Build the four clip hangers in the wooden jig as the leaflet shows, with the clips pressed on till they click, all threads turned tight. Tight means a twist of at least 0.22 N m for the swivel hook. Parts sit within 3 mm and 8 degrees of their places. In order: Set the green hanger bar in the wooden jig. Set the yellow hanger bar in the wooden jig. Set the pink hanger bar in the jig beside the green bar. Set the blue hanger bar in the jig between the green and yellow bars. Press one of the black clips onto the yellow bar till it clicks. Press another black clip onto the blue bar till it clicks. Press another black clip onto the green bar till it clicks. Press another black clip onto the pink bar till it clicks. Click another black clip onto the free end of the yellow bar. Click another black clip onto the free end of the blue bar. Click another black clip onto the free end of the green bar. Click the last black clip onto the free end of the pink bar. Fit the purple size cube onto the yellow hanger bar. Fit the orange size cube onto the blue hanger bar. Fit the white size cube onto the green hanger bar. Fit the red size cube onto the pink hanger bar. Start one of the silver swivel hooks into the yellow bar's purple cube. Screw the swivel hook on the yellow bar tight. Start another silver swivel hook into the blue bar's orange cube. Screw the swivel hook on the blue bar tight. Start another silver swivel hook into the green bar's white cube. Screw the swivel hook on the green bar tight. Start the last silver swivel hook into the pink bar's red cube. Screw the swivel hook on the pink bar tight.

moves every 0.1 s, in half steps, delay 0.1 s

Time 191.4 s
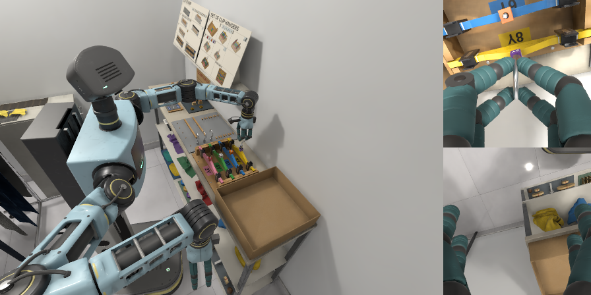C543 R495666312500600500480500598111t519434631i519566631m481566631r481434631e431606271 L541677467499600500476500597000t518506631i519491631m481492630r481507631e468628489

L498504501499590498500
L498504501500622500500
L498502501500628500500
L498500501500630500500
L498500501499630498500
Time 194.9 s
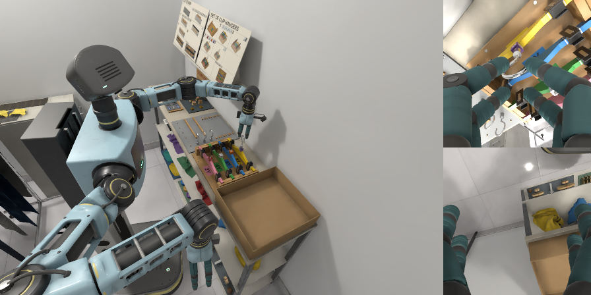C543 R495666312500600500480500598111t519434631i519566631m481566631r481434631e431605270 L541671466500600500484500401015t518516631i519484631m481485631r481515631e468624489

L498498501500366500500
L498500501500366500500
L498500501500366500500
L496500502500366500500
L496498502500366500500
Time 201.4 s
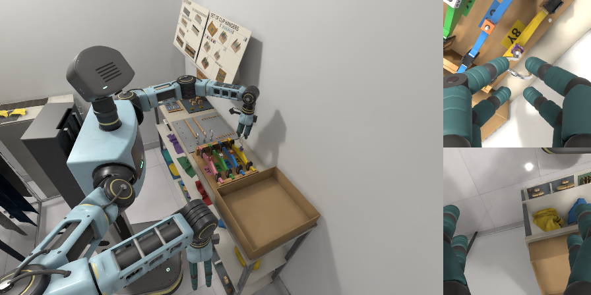C543 R495666312500600500480500598111t519434631i519566631m481566631r481434631e431606271 L541671466500600500530500595015t519516631i519484631m481485631r481515631e468623489

L496504502500364500500
L498514501500382500500
L498526501500408500500
L498536501500452500500
L496538502500488500500
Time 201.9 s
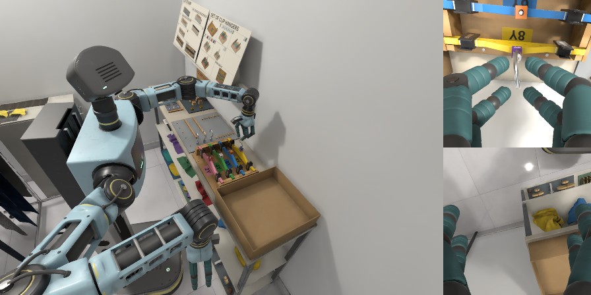C543 R495666312500600500480500598111t519434631i519566631m481566631r481434631e431606271 L541674466500600500443500582015t519516631i519484631m481485631r481515631e468624489

L496526502500506500500
hold
hold
hold
L496500502499544498500
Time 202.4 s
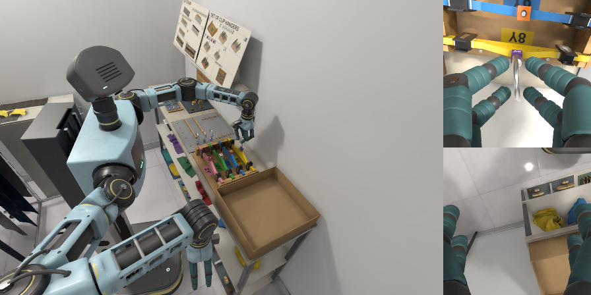C543 R495666312500600500480500598111t519434631i519566631m481566631r481434631e431606271 L541679466500600501443499582015t519516631i519484631m481485631r481515631e468626489

L498502501499590498500
L498502501500620500500
L498500501500628500500
L496500502500628500500
L496500502500628500500
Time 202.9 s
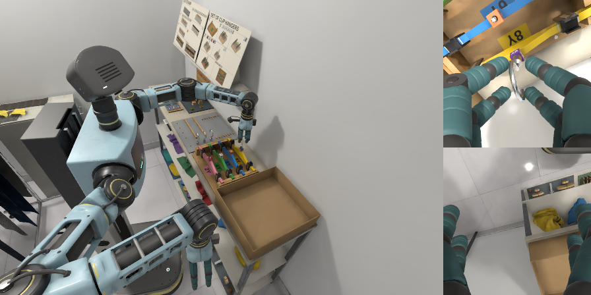C543 R495666312500600500480500598111t519434631i519566631m481566631r481434631e431606271 L541679466500600500513500599015t519516631i519484632m481485631r481516631e468626489

L498498501500628500500i500502500
L498498501500628500500i500502499r500498500
L498498501500630500500
L498500501500630500500
L497500499500630500500i500502499r500497499
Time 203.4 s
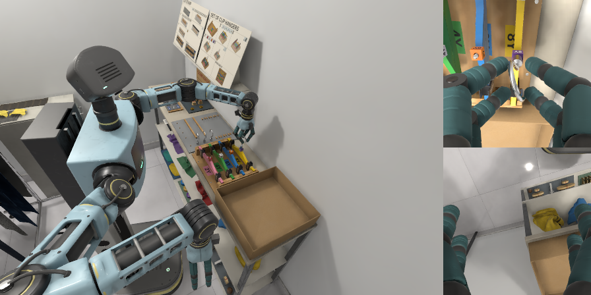C543 R495666312500600500480500598111t519434631i519566631m481566631r481434631e431606271 L541679466500600500591500542015t519516631i519484631m481485631r481516632e468627489

L496498500500628500500i500503499
L496498502500628500500
L498498501499628498500
L498498501499628498500
L498498501499630498500i500503499
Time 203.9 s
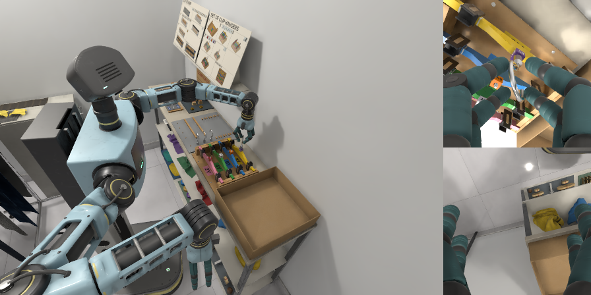C543 R495666312500600500480500598111t519434631i519566631m481566631r481434631e431606271 L541679466500600500584500446015t519516631i519484631m481485631r481516631e468627489

L496498502500630500500r500497499
L496498502500628500500
L496498502500628500500i500503499
L498498501500628500500
L498500501500628500500
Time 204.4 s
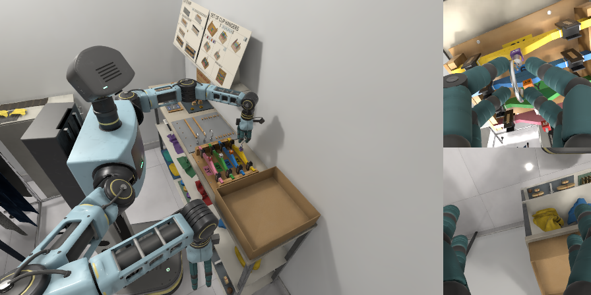C543 R495666312500600500480500598111t519434631i519566631m481566631r481434631e431606271 L541679466500600500490500401014t519516631i519485631m481485631r481515631e468627489

L498500501500628500500
L496498502500630500500
L496498502500630500500
L496498502500630500500
L498496501498618501500
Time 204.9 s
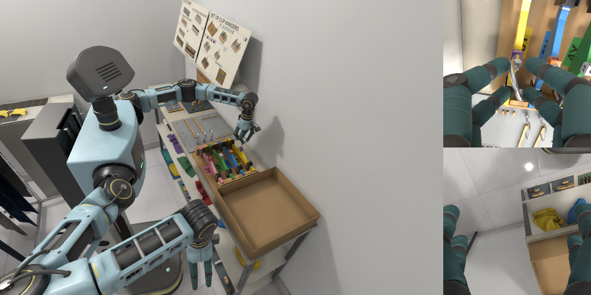C543 R495666312500600500480500598111t519434631i519566631m481566631r481434631e431606271 L541679466500600501410500455014t519516631i519485631m481485631r481515631e468627489

L498484501498566501500
L496470502500502500500
L496462502500440500500
L496462502500400500500i500501500r500499499
L498474501500380500500i500499501r500501500
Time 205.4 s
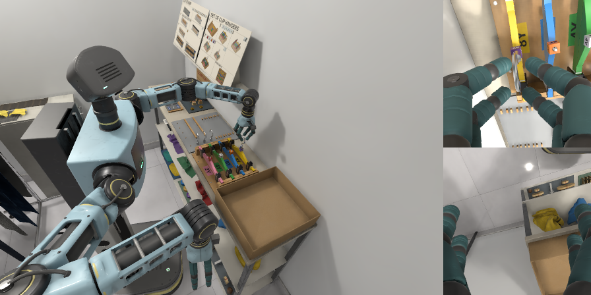C543 R495666312500600500480500598111t519434631i519566631m481566631r481434631e431606271 L541674466500600500408500462012t519516631i519487630m481485631r481513631e468626489

L498486501500372500500i500498501
L498494501500372500500r500502501
L498498501500372500500e497492499
L496498502502372499500
L496500502502370499500
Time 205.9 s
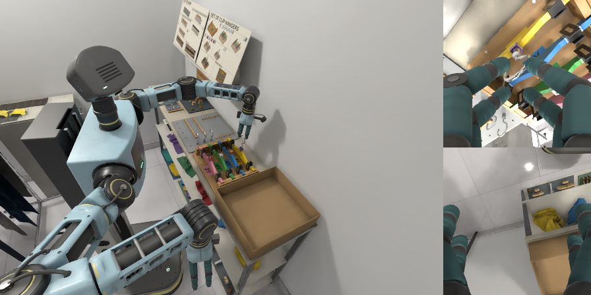C543 R495666312500600500480500598111t519434631i519566631m481566631r481434631e431606271 L541671466500600500491500400014t519516631i519485631m481485631r481515631e468623488

L496498500500370500500
L498498501499372498500
L498500501500372500500
L496500502500372500500
L496500502500370500500
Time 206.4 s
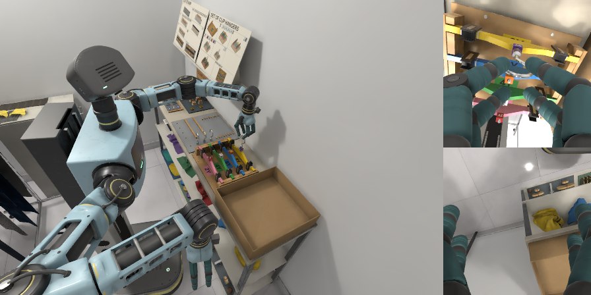C543 R495666312500600500480500598111t519434631i519566631m481566631r481434631e431606271 L541672466500600500579500439014t519516631i519485631m481485631r481515631e468623488

L496498502500370500500
L498498501500372500500
L498498501500372500500
L498500501500372500500
L496500502500370500500
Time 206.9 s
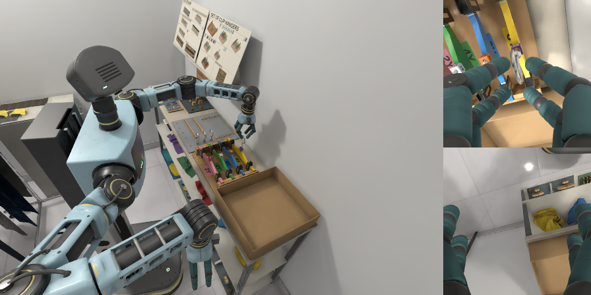C543 R495666312500600500480500598111t519434631i519566631m481566631r481434631e431606271 L541671466500600500594500534014t519516631i519485631m481485631r481515631e468623489

L496500502500370500500
L496498502500372500500
L498500501500372500500
L497504499500372500500
L497516499500372500500
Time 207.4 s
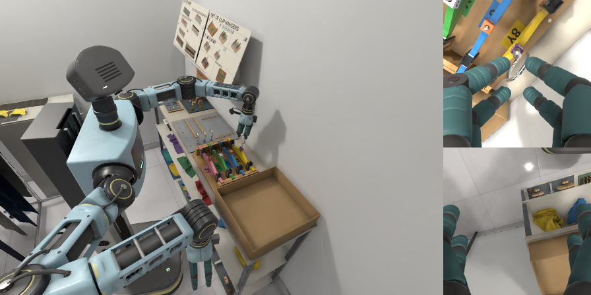C543 R495666312500600500480500598111t519434631i519566631m481566631r481434631e431606271 L541672466500600500521500598014t519516631i519485631m481485631r481515631e468623489

L496530502500384500500
L497536503500434500500
L497536503500488500500
L498522501500514500500
hold
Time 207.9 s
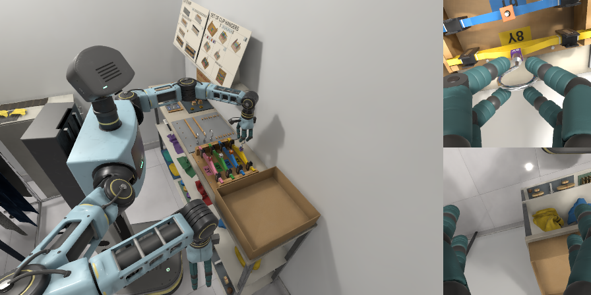C543 R495666312500600500480500598111t519434631i519566631m481566631r481434631e431606271 L541679466500600501477499597014t519516631i519485631m481485631r481515631e468626489

hold
hold
L496500502499548498500
L496500502497594499500
L496500502500626500500
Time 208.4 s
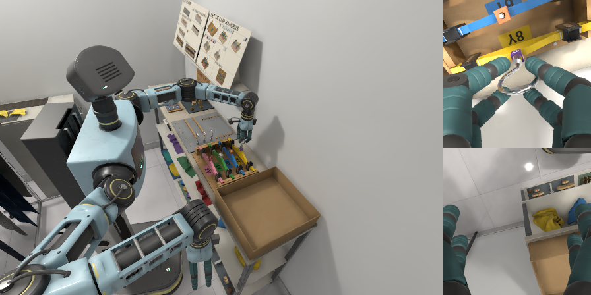C543 R495666312500600500480500598111t519434631i519566631m481566631r481434631e431606271 L541679466500600500495500600014t519516631i519485631m481485631r481515631e468627489

L498500501500634500500e501496497
Re504502500 L498500501500636500500m500499500
L498500501500636500500
L496500502500636500500t500499500
L498498501500636500500
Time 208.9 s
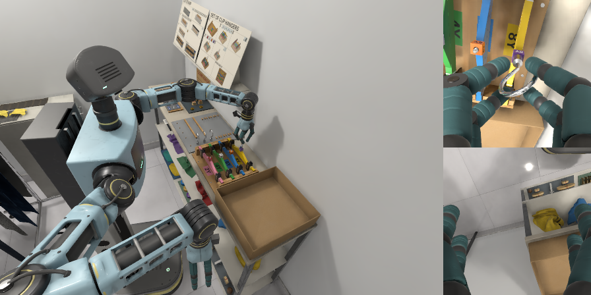C543 R495666312500600500480500598111t519434631i519566631m481566631r481434631e431606271 L541679466500600500583500555014t519515631i519485631m481485631r481515631e468627489

L498498501500636500500
L498498501500634500500
L496498502499634498500e502492499
Re504502498 L496500502499636498500
L496498502499636498500t499501500
